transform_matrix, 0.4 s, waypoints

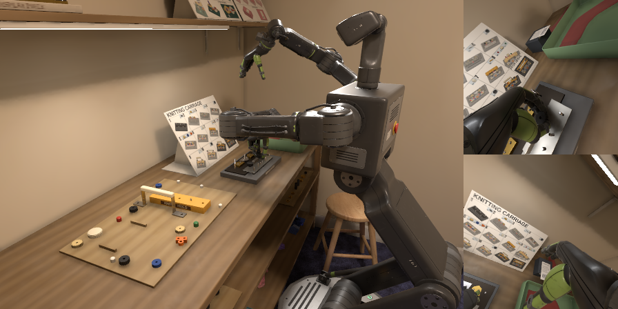R 562 -178 385, 0 0 -100, 100 0 0, 96, tips 15 -12 123, 21 106 124, 4 106 125, -13 107 122, -28 104 102. L 458 -91 51, -1 1 -100, -92 39 2, 18, tips 19 -31 124, 23 -63 124, 5 -65 124, -10 -40 62, -21 -40 56. Base. Camera -220 1031 574, 56 -74 -37, -80 -59 -1
right matrix: 0.000 1.000 -0.001 0.562 1.000 0.000 0.001 -0.178 0.001 -0.001 -1.000 0.385; gripper: 0.096; thumb: 0.015 -0.012 0.123; index: 0.021 0.106 0.124; middle: 0.004 0.106 0.125; ring: -0.013 0.107 0.122; little: -0.028 0.104 0.102
left matrix: -0.388 -0.921 -0.012 0.458 -0.921 0.388 0.009 -0.091 -0.004 0.015 -1.000 0.051; gripper: 0.018; thumb: 0.019 -0.031 0.124; index: 0.023 -0.063 0.124; middle: 0.005 -0.065 0.124; ring: -0.010 -0.040 0.062; little: -0.021 -0.040 0.056
base: 0.000 0.000 0.000

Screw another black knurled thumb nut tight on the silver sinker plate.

right matrix: 0.000 1.000 -0.002 0.563 1.000 0.000 0.000 -0.178 0.000 -0.002 -1.000 0.385
left matrix: -0.758 -0.653 0.000 0.460 -0.653 0.758 -0.003 -0.091 0.002 -0.002 -1.000 0.052; gripper: 0.003; thumb: 0.015 -0.046 0.119; index: 0.022 -0.059 0.123; middle: 0.005 -0.056 0.121; ring: -0.010 -0.041 0.058; little: -0.021 -0.040 0.053
